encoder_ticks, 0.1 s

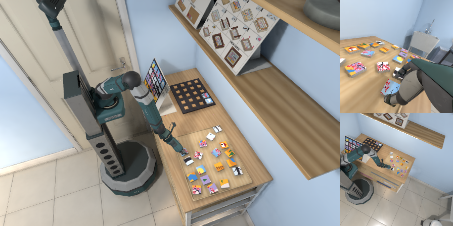R joints 53 48 116 -29 39, 425 -426 46, 44 5 -90, 12 -99 0, 37, tips 15 11 125, 15 83 126, 6 44 74. Torso joints 677. Base. Camera 162 -1058 1227, 19 62 -76, 93 -36 -6
2648,2598,3369,1723,2497,37,15,11,125,15,83,126,6,44,74,677,0,0,2048

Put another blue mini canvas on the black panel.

2648,2603,3367,1720,2495,38,15,11,125,15,83,126,6,44,74,677,0,0,2048
